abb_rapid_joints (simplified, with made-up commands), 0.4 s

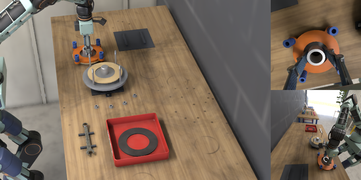R joints 12 46 55 101 -44 57 60, 476 230 28, 0 0 -100, 1 -100 0, 65. Torso joints 329. Base. Camera 363 -1563 1231, 14 76 -63, 98 -19 -1
MoveAbsJ [11.6,46.4,54.7,100.8,-44.4,57.2,60.3], v10, fine, tool0;
g_MoveTo 65.2;
Set_torso [328.8];
Set_base [0.0,0.0,0.0];

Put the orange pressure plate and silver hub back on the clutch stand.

MoveAbsJ [12.4,45.3,55.8,100.3,-43.1,58.6,59.3], v40, fine, tool0;
g_MoveTo 88.7;
Set_torso [330.0];
Set_base [0.1,-0.1,0.0];
